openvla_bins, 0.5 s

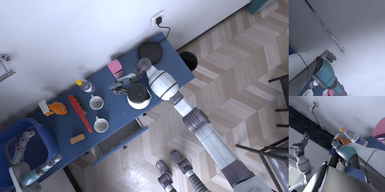R -138 14 923, -12 98 -13, -99 -12 2, 0, tips 85 118 98, 32 68 103, 7 63 93. L -369 185 557, 55 -82 17, 84 54 -11, 119, tips 21 13 152, 30 -130 154, 6 -130 154. Camera 1855, 0 -14 -99

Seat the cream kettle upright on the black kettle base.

128 128 127 128 128 128 0 128 128 128 128 126 126 128 128 126 128 128 128 128 128 128 255 128 128 128 128 128 128 128 128 128
